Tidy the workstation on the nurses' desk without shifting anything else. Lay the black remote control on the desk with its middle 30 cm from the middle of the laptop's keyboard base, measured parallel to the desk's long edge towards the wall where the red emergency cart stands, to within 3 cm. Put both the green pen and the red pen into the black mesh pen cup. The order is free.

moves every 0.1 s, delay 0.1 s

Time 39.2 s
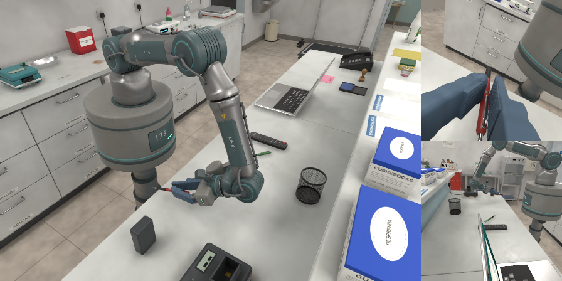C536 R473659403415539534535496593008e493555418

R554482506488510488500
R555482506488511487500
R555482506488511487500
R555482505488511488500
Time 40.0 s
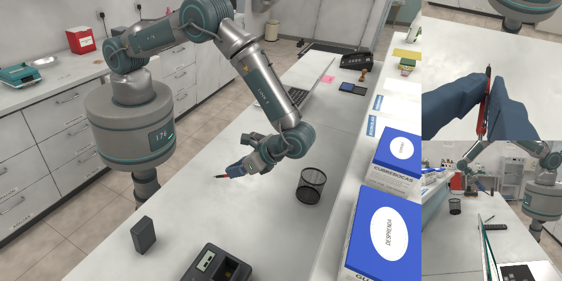C536 R518645406444575535561510578008e497538431

R555481504488511487500
R554482504488510488500
R555482504488510488500
R555482504488510487500
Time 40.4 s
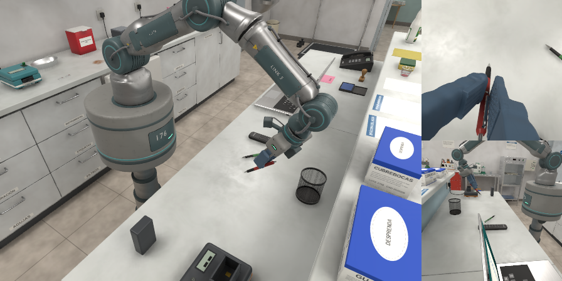C536 R541638407462589527574511567008e499533437

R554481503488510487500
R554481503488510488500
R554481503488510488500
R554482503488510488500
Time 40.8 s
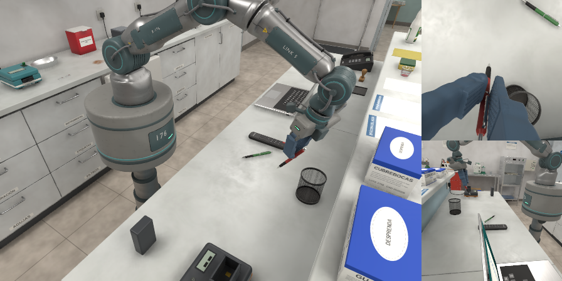C536 R564630408481597515584508554008e501530443

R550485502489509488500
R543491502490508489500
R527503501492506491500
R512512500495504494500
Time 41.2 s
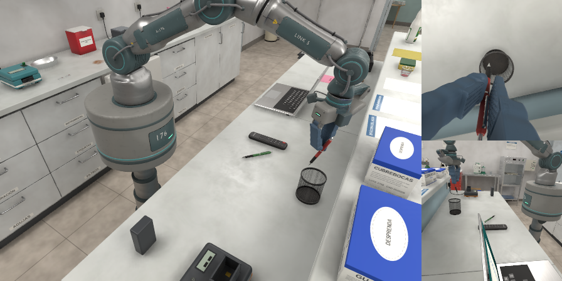C536 R584626408497600502591502542008e505531449

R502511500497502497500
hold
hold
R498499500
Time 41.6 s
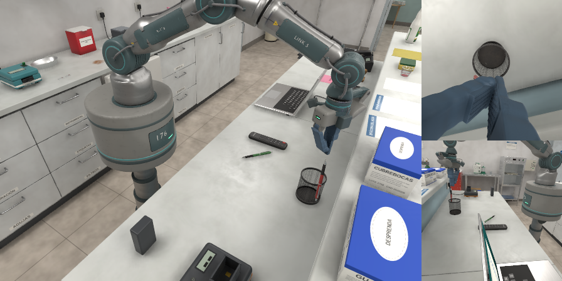C536 R586629409500600498592501539000e506531450

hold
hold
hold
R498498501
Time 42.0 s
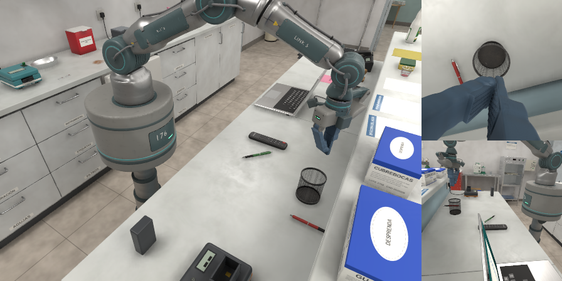C536 R586629408500600498592501539000e506531450

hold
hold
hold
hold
